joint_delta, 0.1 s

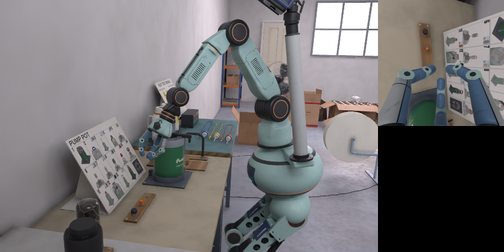R joints -25 19 113 0 9 64, 488 252 185, 43 26 -86, 73 -67 16, 24, tips 0 -20 147, 17 10 147, -18 10 147. Torso joints 231. Base. Camera 318 1403 582, 1 -97 -24, -100 -2 2

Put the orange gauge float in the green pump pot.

R483568413482593422500t500500500i500500500m500500500 B500500500
